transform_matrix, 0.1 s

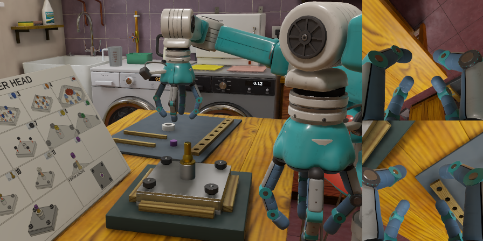R 425 -228 144, 1 0 -100, -43 -90 0, 55, tips 0 -34 123, 34 0 123, 0 34 123, -34 0 123. L 380 303 144, 1 0 -100, -91 41 -1, 38, tips 0 26 123, 26 0 123, 0 -26 123, -26 0 123. Base. Camera 606 666 383, -20 -94 -27, -98 21 -1
right matrix: 0.902 -0.432 0.011 0.425 -0.432 -0.902 -0.002 -0.228 0.011 -0.003 -1.000 0.144; gripper: 0.055; thumb: 0.000 -0.034 0.123; index: 0.034 0.000 0.123; middle: 0.000 0.034 0.123; ring: -0.034 0.000 0.123
left matrix: -0.405 -0.914 0.006 0.380 -0.914 0.405 0.000 0.303 -0.002 -0.005 -1.000 0.144; gripper: 0.038; thumb: 0.000 0.026 0.123; index: 0.026 0.000 0.123; middle: 0.000 -0.026 0.123; ring: -0.026 0.000 0.123
base: 0.000 0.000 0.000

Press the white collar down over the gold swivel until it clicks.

right matrix: 0.902 -0.432 0.009 0.419 -0.432 -0.902 -0.004 -0.283 0.010 0.000 -1.000 0.137; index: 0.035 0.000 0.123
left matrix: -0.405 -0.914 0.006 0.380 -0.914 0.405 0.001 0.302 -0.003 -0.006 -1.000 0.144; gripper: 0.039; middle: 0.000 -0.025 0.123; ring: -0.025 0.000 0.122
